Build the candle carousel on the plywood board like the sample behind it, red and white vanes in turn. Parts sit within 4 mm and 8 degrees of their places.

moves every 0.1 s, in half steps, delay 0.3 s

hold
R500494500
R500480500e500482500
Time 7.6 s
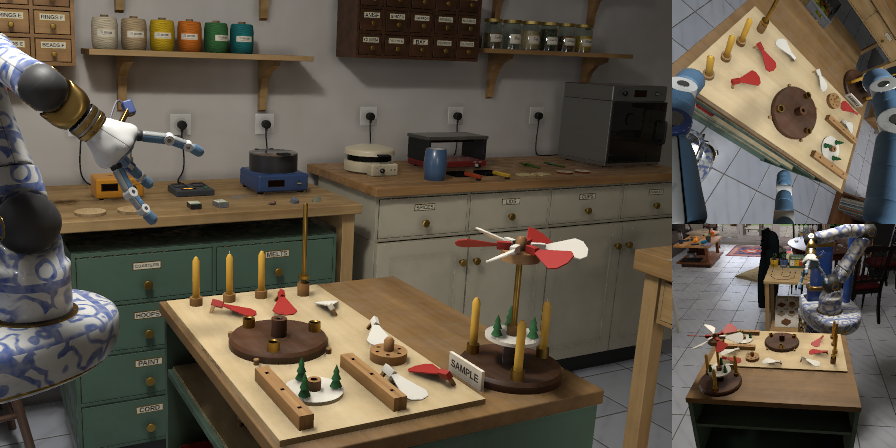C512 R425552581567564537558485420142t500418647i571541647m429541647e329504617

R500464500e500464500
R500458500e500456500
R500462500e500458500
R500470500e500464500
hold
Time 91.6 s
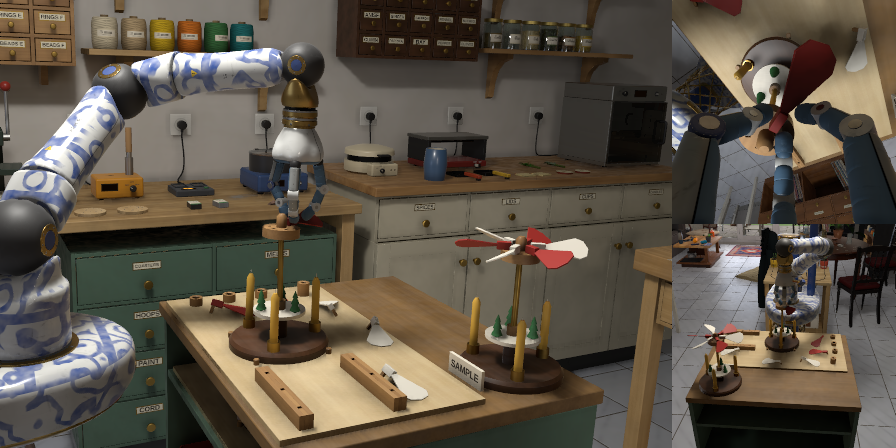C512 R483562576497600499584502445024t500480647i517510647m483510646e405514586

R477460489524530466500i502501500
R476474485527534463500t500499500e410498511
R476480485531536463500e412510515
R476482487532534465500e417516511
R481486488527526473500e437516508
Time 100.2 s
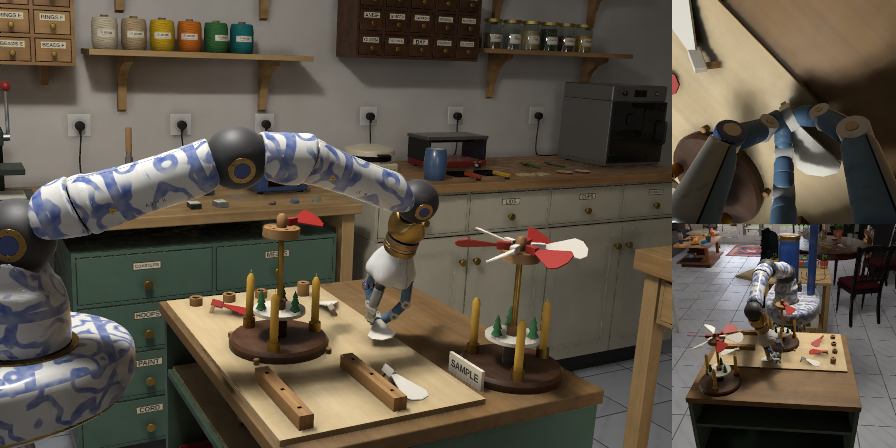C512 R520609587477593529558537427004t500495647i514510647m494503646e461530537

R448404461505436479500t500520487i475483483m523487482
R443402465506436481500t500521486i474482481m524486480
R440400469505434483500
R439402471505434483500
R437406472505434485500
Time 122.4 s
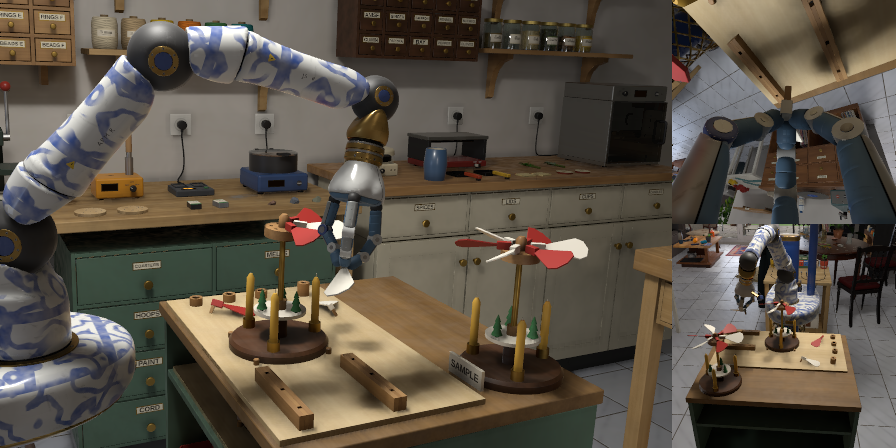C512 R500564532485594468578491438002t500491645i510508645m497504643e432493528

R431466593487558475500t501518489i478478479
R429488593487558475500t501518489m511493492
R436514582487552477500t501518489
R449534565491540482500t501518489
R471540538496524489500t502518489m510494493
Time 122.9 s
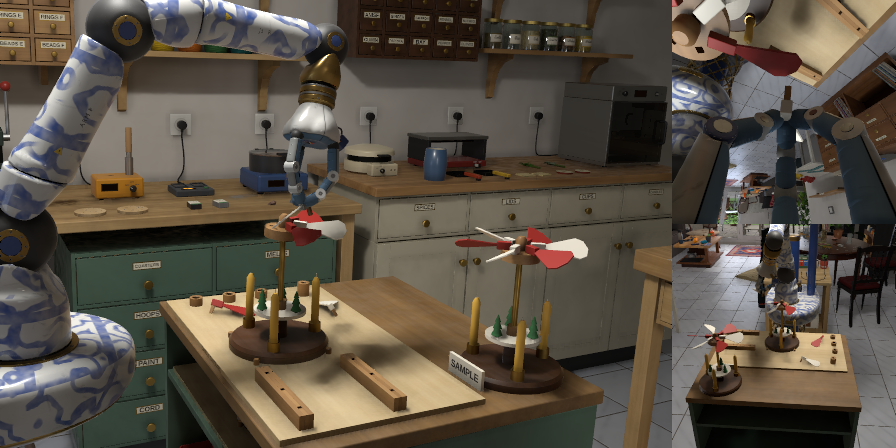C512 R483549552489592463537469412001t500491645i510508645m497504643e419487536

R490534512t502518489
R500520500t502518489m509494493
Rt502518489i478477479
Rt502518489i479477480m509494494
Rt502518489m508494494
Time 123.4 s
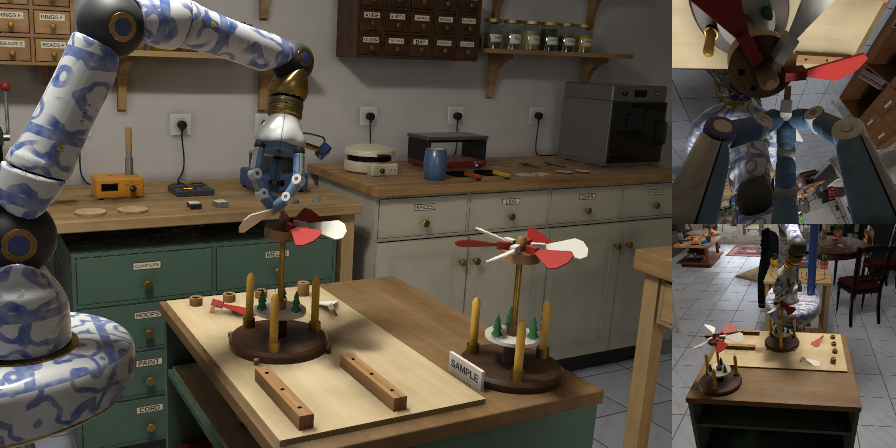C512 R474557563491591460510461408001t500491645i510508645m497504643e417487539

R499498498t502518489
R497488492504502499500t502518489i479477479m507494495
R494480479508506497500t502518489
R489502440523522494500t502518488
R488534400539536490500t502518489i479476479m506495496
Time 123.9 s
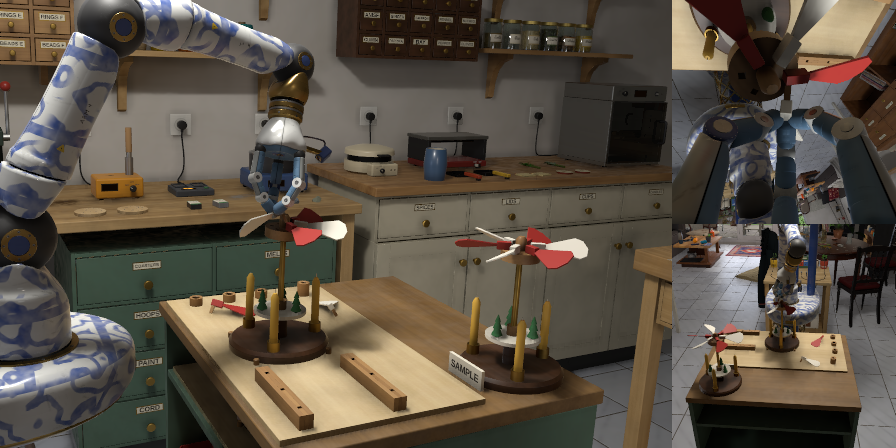C512 R474557563491592461510462408001t500491645i510508645m497504643e416487538

R497558384548546491500t502518489i478476478
R514570391549548495500t502518488m505495496
R530580400549546499500t502518488i479476478
R541586407547546502500t502519488
R552590420545546507500t502519488m504496497
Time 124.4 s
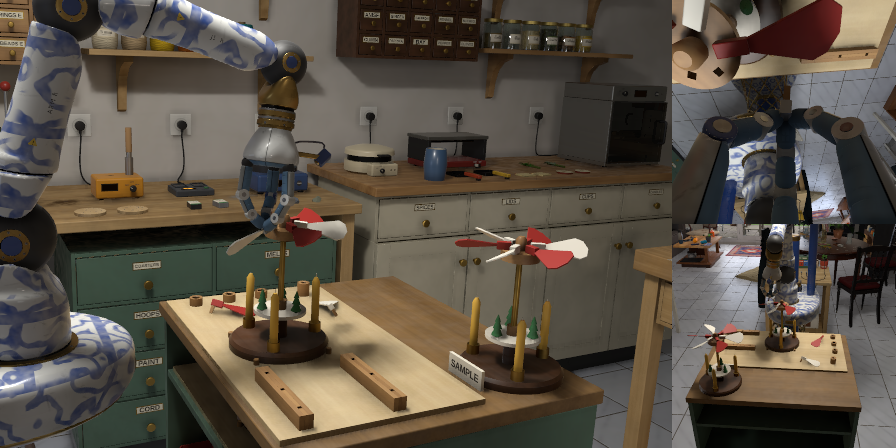C512 R472564543490599493481491402001t500490645i510507645m497504643e404481525

R564594435546544511500t502519488i479477479
R577596455545540513500t502519488e626568436
R586594473544536516500t502519488m503496497
R583592489538532518500t502519488
R571586498531526516500t502519488
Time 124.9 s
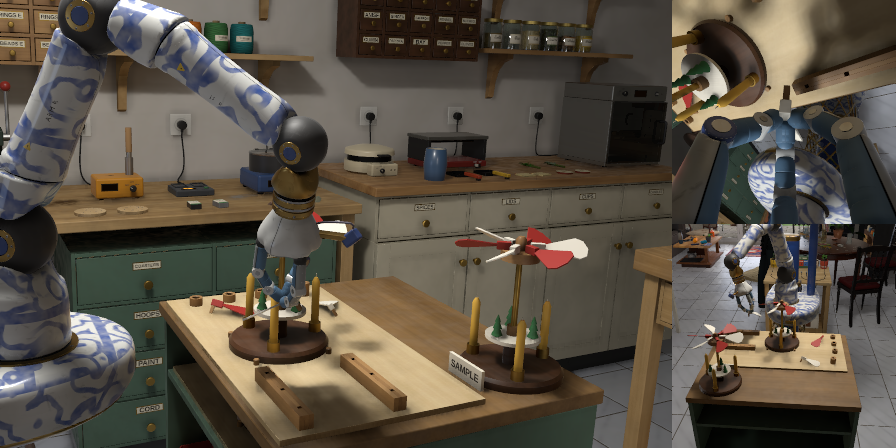C512 R485588523491591540442528423001t500490645i510507645m497503643e428491513

R541566502518514508500t502519488m503496498
R516546503507504502500t502519488
R502522506t503519488m502496498
Rt503519488i479477478
R499500503t503519488
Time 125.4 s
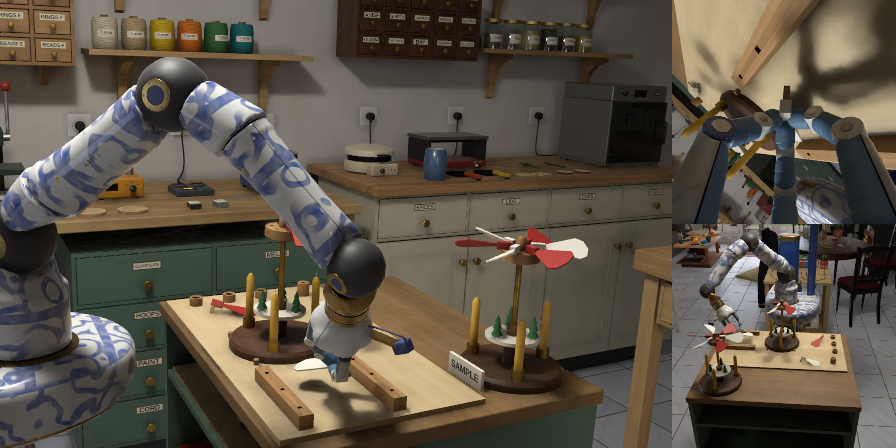C512 R502609521491576565423536447001t500490645i510507645m497503643e449512502

Rt503519488
Rt503519488i479477479m502496499
Rt503519488
Rt503519488
R499500503t503519488
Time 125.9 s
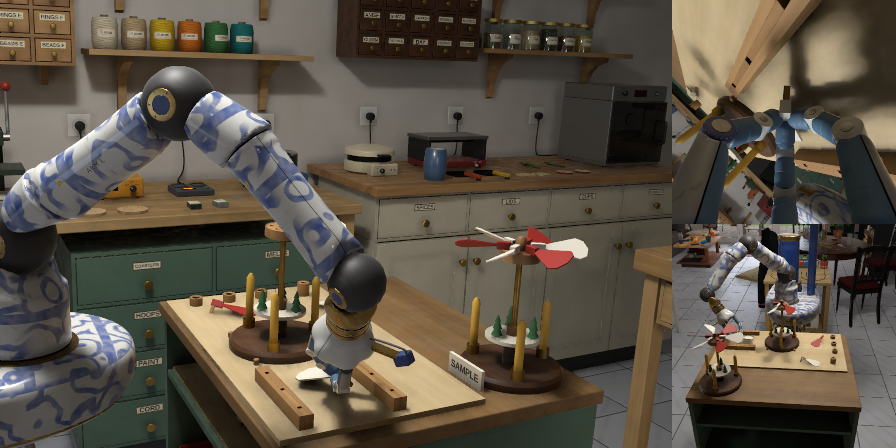C512 R502611521491576565424537447001t500490645i510507645m497503643e449512502

Rt503519488
Rt503519488m501496499
Rt503519488
Rt503520488
Rt503520488
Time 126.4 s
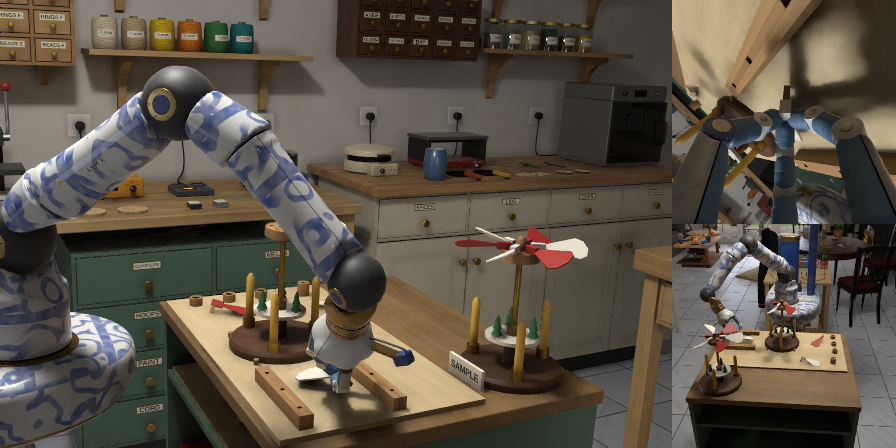C512 R502611522491576565424537447001t500490645i510507645m497503644e449512502

R500502500t503520488
R500506500t503520487i479477478
R500508500t503520487
R500510500t503520487
R500512500t503520488m500496499
R500510500t503520488
R500506500t503520488i479477479
R500500500t502520487
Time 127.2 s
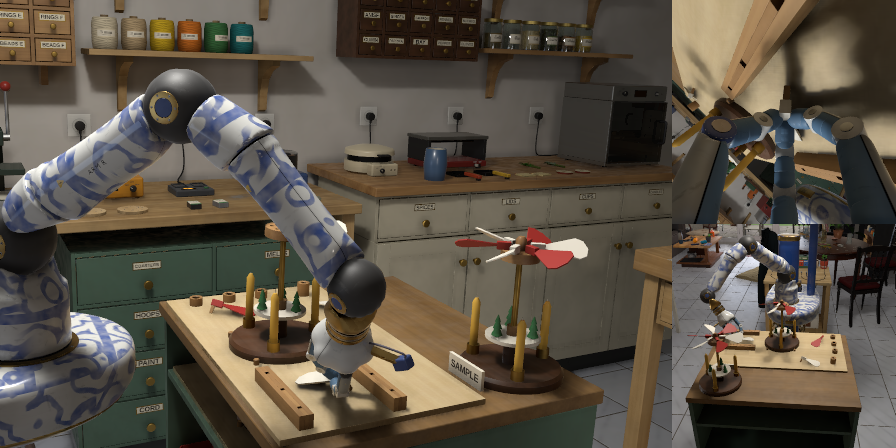C512 R502613522491576565424537447001t500490645i510507645m497503644e450513501

Rt502520487i478477478
Rt502520487i479477478
Rt502520487i479477479
Rt502520487
Rt502520487
Rt502514491i484483486m500497499
Rt500504498i495495497m500499500
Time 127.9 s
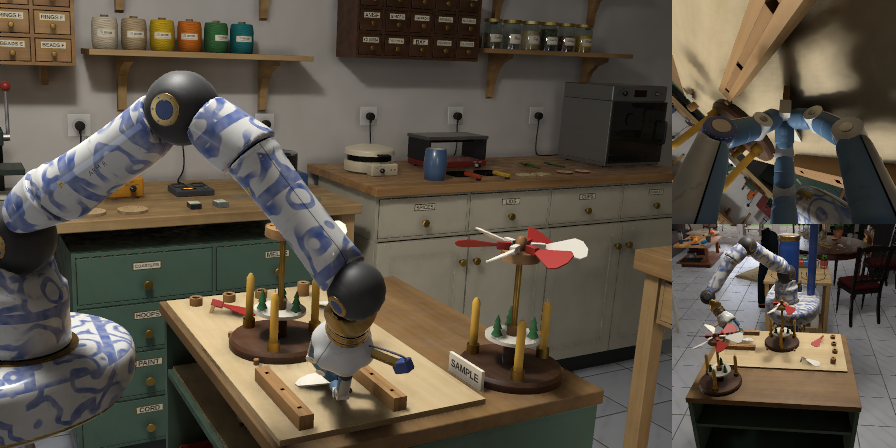C512 R502613522491576565424537447001t500490645i510507645m497502643e450513501

Rt500499500i501500500m499500500
Rt500499500i501501500m499501500
R500500500t500499499i501501499m498501500
Rt500498500i502500500m497502501
Rt500494500i505502500m492505501
Rt500493501i506502501m490505502
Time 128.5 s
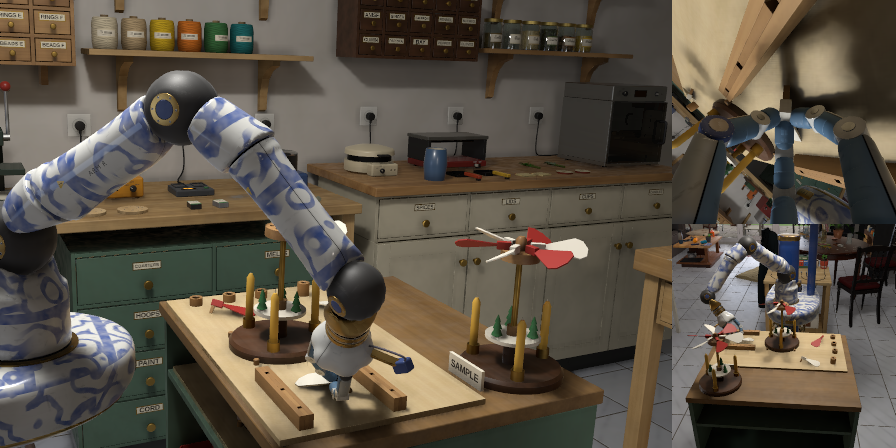C512 R502613522491576565424537447005t500487645i511509645m496503643e450513501

Rt500495501m491505502
Rt500498501i502500501m494503502
R499498498t500498501i501500501m495502502
R500490494m497502501
R500480489500502500500t500497500i502501500m497502500
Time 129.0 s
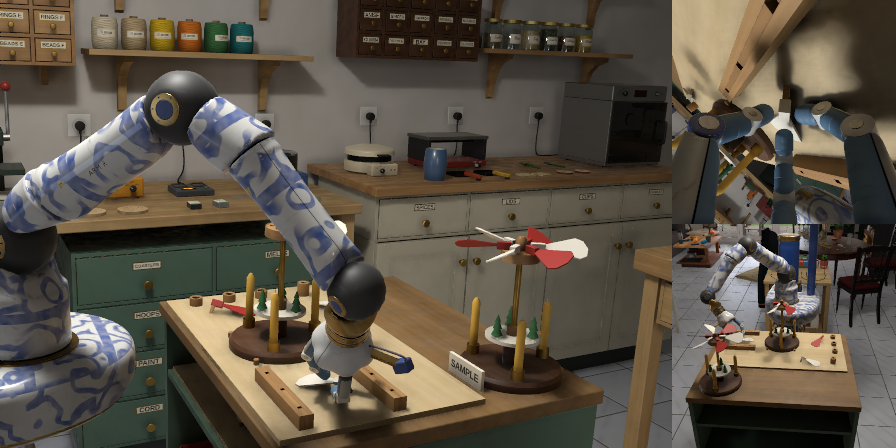C512 R502613522491576565424537447022t500480646i517511646m485509646e450513501

R500472487494510500500
R498468488487516500500m498501500
R494472494483522500500
R492480501481526500500i501500500
R492484503480528499500
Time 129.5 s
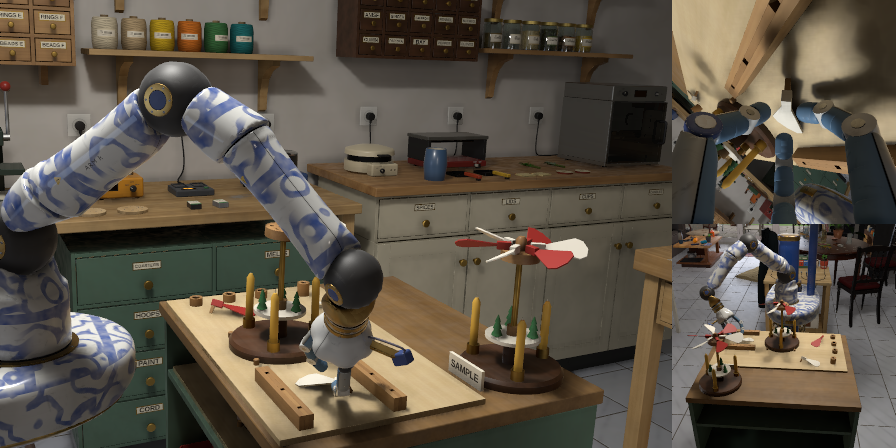C512 R502608519496579562420534450029t500477647i519511647m481511646e446508503

R493486505480528499500
R491488505482530498500
R491488505484530497500
R491488505483530495500
R491488505483528495500t500499500m499501500
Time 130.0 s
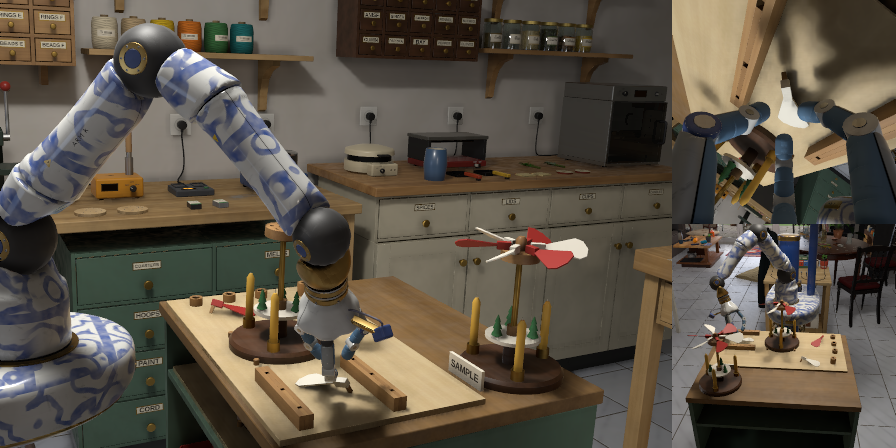C512 R501604519511588546410529467030t500477646i520511647m480511646e436497511

R491488505485530495500
R493490505487530492500m499500500
R493490505488530490500
R491490505490528491500
R493490505491522493500
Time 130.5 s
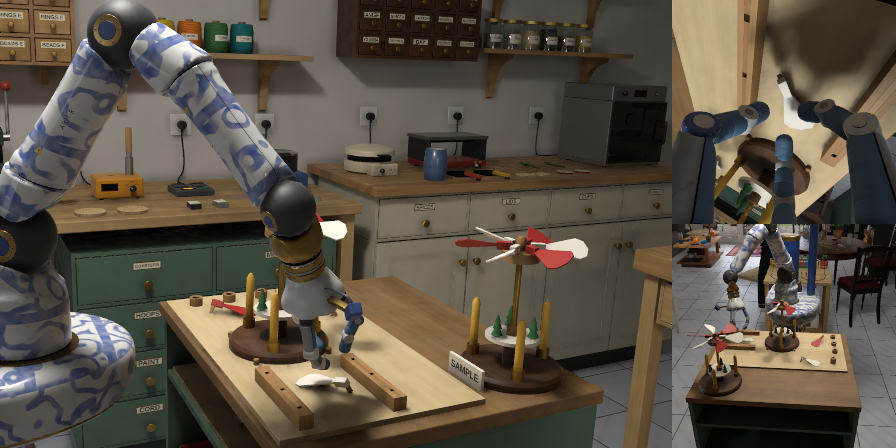C512 R499601520527592529405531490031t500476646i520511647m480512646e425489519

R497494503494516496500
R498498501497508497500
hold
hold
hold
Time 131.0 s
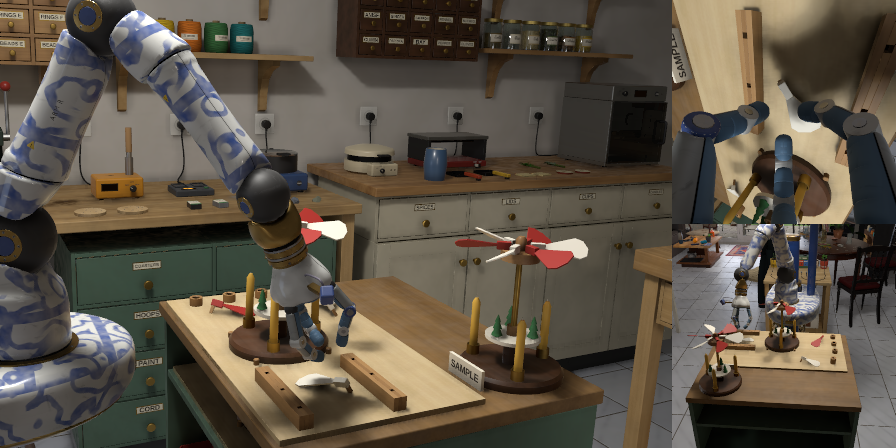C512 R498600521536591517407536505031t500476646i520511647m479512646e419486522

hold
R508522505501500502500
R517542511499500504500
R521550512499500504500
R519544510
R515540507
R513534506
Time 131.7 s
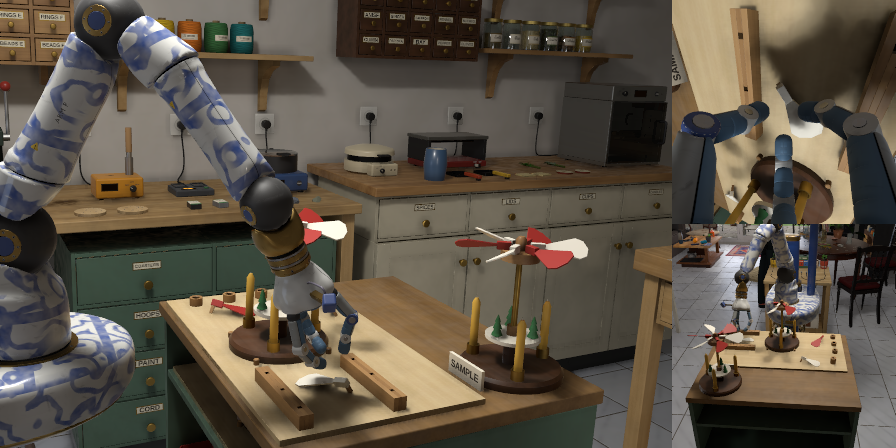C512 R500606522535592517406535505031t500476646i520511647m479512646e426489523

R506520504500500500500
hold
hold
Rt500503500i497499500m503500500
Rt500505500i496498500m504498500
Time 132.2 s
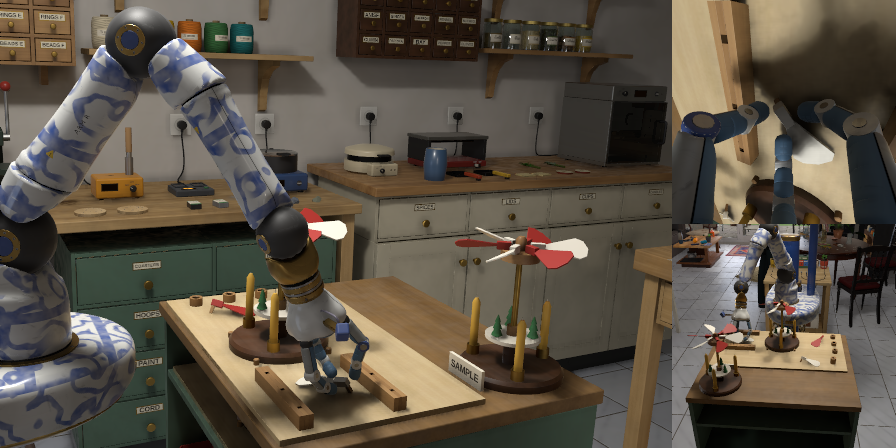C512 R503614524534592517406534505031t500476646i520511647m479511646e432493522

R500500500i496498500m504498500
Rt500505500i496497500m505498500
Rt500505500i496497500m505498500
Rt500505500i495497500m505498500
Rt500505500i500500499m506498500
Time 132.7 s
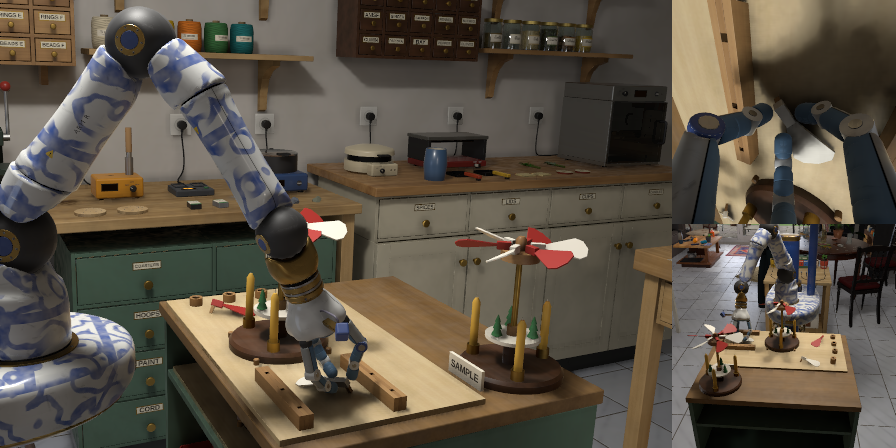C512 R503614524534592517406534505023t500481646i516510647m482509647e432493522

Rt500505500m506498499
Rt500505500i500500499m507498499
Rt500505500m506498500
Rt500506500i499500500m506499500
Rt500506500m506499500
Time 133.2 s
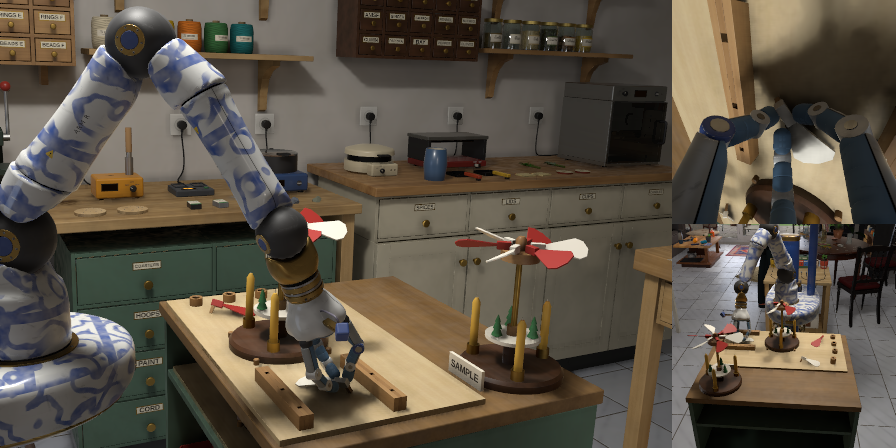C512 R503614524534592517406534505014t500488647i516509647m487506647e432493522

Rt500502499m507498499
Rt500508495i487493494m511496494
Rt500515490i477487486m520491485
Rt500521486i472483481m526487478
Rt500515491i480487488m519491486
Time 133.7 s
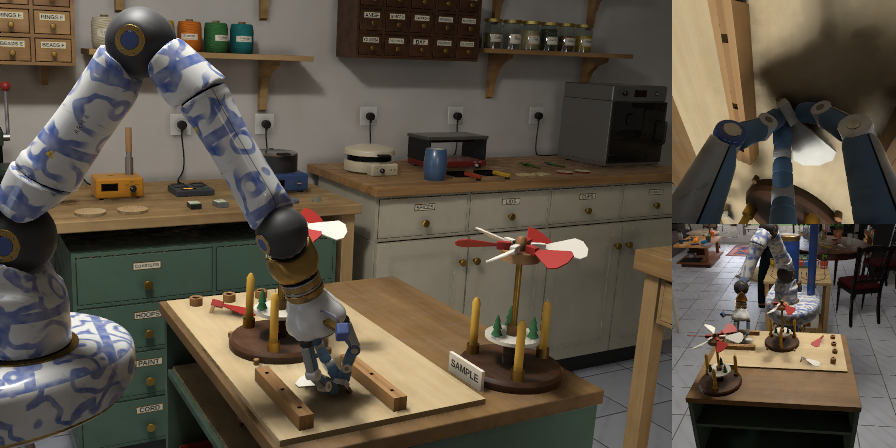C512 R503614524534592517406534505008t500493647i518510648m492503648e432493522

Ri482488489m517491488
hold
hold
R500484500
R498464501498498501500
R481436500492484501500
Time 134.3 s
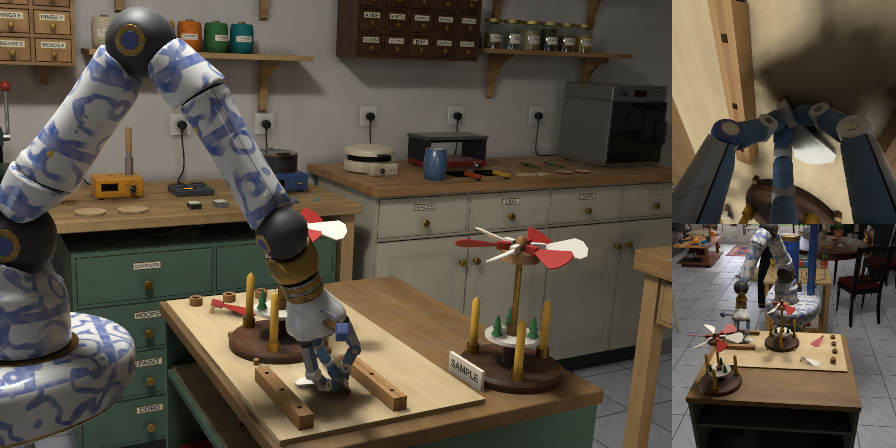C512 R503614524534592517406534505004t500494646i515509646m494502646e432493522

R460416502484468502500
R441408502477454502500t500515491i481487488m518490487
R432408507472444504500t500517489i479485486m521489484
R432410518473438508500t500519488i477484484m523488482
R434410530474436509500t500520487i476483483m524487481
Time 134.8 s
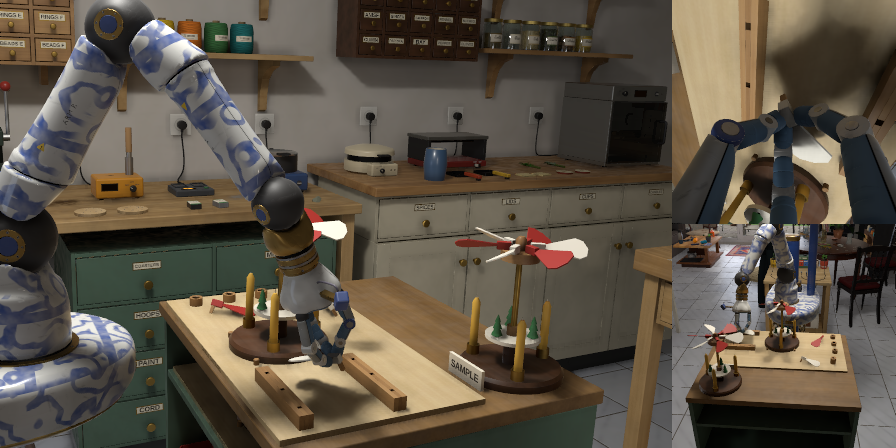C512 R497599524531594515407533487004t500494646i514510646m494502646e416485526

R440412541476436509500
R445414554476436509500
R456418567477436513500
R471420578479436514500
R484426591482434515500
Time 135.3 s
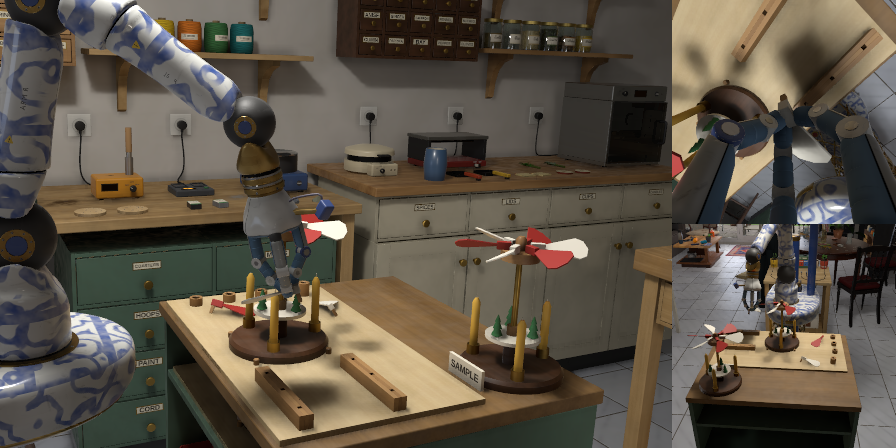C512 R480576531520598506429519432003t500494646i514510646m494502645e393479522

R492434601484434514500
R499452603486438516500
R501472591490446514500
R501500557495466508500
R499520520
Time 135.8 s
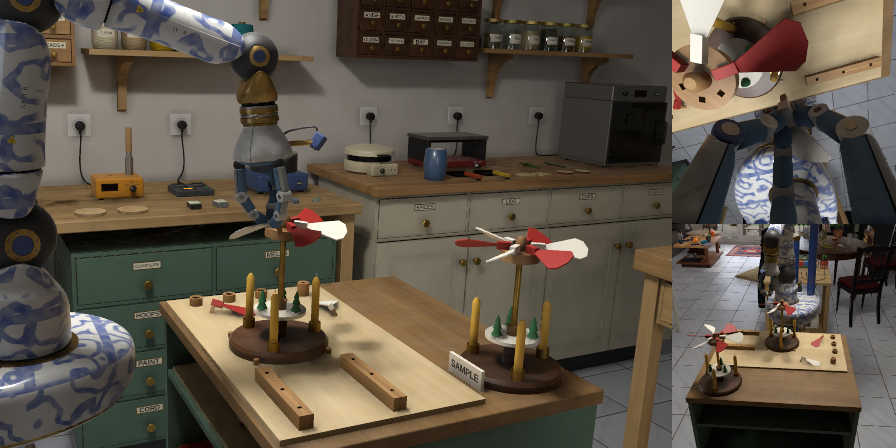C512 R474556553508600496479498402003t500494646i514510646m494502645e396480527

R499518503t500518489i479485486m521489484
Rt500514492i483488489m517491488
hold
hold
R499500498501500502500
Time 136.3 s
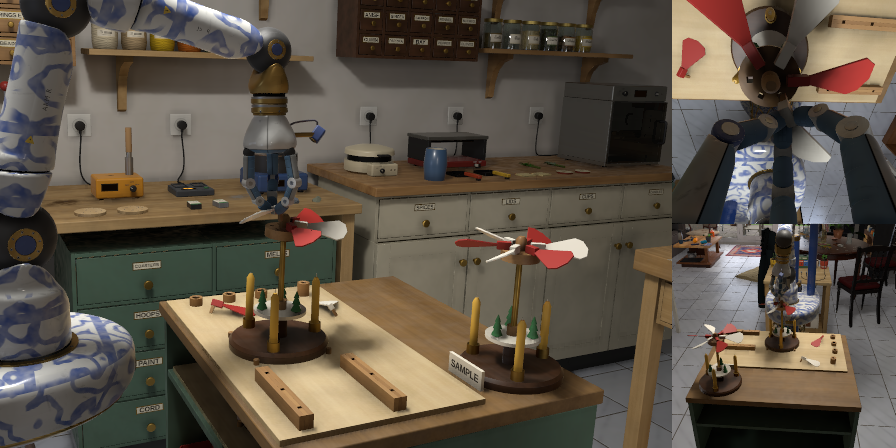C512 R474557563504600494499494400003t500494646i514510646m494502645e400481531

R502502499500498506500
R502504499500494511500
R502508499500490517500
R502510499499490522500
R502512499500492517500
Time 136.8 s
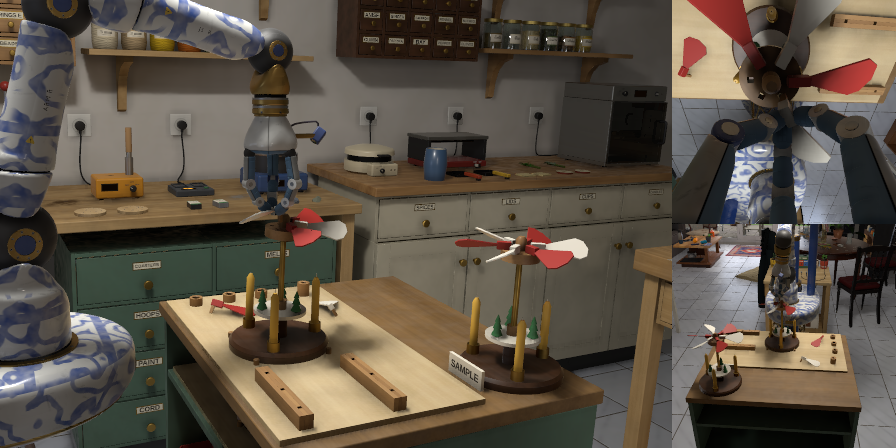C512 R474557562501600494500494400004t500494646i514510646m494502646e402481532

R500510500501496508500
R497508499
R500510500
R500512500500502500500
R498510501
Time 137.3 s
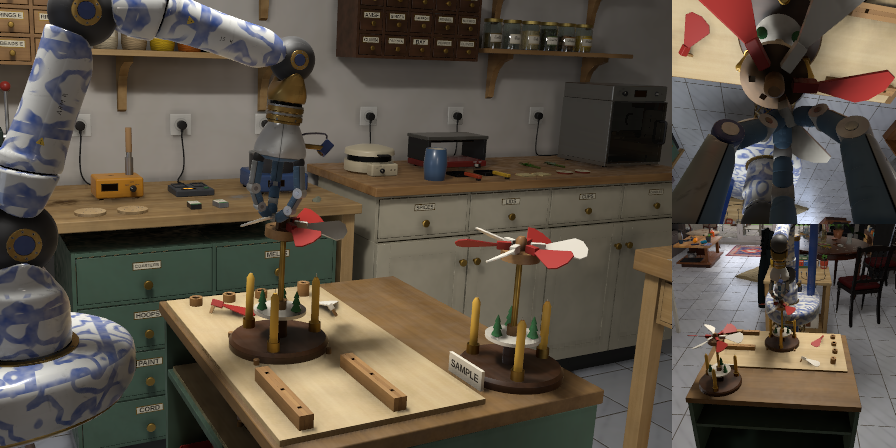C512 R474559562489599494508495400004t500494646i514510646m494502646e408483534

R498508501500504500500
R498508501
R498508501500504500500
R498506501
hold
